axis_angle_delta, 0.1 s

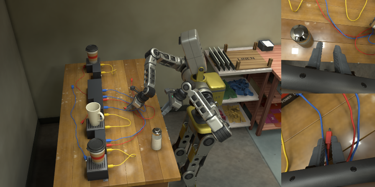R 506 25 1119, 60 -27 -75, -41 -91 -1, 15. L 344 298 1302, 57 -10 -82, -17 -99 0, 24. Base. Camera 697 1521 2411, -14 -78 -61, -98 18 0

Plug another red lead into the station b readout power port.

right position: 0.2 -0.1 -0.4; rotation: -0.26 0.66 -0.71 0.7; gripper: 0.0
left position: 0.1 0.0 0.0; rotation: 0.37 0.42 0.83 0.2
base: 0.0 0.0 0.0
